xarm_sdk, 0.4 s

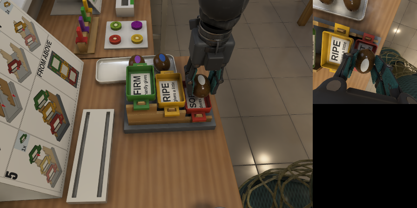R 535 -170 887, 0 1 -100, -98 -21 0, 45. Base. Camera 594 229 1339, 7 -57 -82, -99 -15 2
arm.set_servo_cartesian([535.2, -170.0, 886.9, -180.0, 0.5, -77.9])
arm.set_gripper_position(343)
base.move(0.0, 0.0, 0.0)

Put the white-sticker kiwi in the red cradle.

arm.set_servo_cartesian([534.3, -167.7, 879.1, -179.9, 0.5, -78.1])
arm.set_gripper_position(330)
base.move(-0.2, 0.0, 0.0)
